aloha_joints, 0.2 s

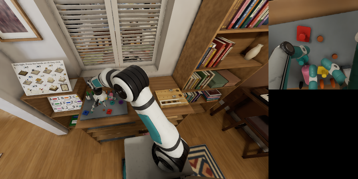R joints -41 35 92 0 53 14, 497 386 135, 0 0 -100, 89 46 0, 33, tips 0 -25 147, 113 -37 129, 15 20 146, -14 19 147, -113 -36 129. Torso joints 644. Base. Head -8 48. Camera 20 178 814, 66 -10 -74, -14 -99 0
[-0.721, 0.616, 1.607, 0.001, 0.917, 0.246, 0.21, 0.000, -0.025, 0.147, 0.113, -0.037, 0.129, 0.015, 0.020, 0.146, -0.014, 0.019, 0.147, -0.113, -0.036, 0.129, 0.644, 0.000, 0.000, 0.000, -0.141, 0.838]

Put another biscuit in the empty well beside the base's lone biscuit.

[-0.751, 0.706, 1.558, 0.003, 0.873, 0.314, 0.21, 0.000, -0.024, 0.146, 0.113, -0.037, 0.129, 0.014, 0.020, 0.146, -0.015, 0.019, 0.147, -0.112, -0.036, 0.129, 0.644, 0.000, 0.000, 0.000, -0.140, 0.838]
